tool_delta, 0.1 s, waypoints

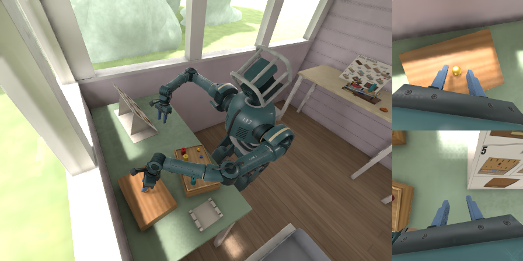R -170 795 894, -14 98 -16, -74 0 67, 40. L -195 823 432, -39 92 -4, -13 -1 99, 44. Base. Camera 949, 5 70 71, 100 -8 0

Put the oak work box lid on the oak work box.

R500500500499500500500 L489501520500500501500 B500500500
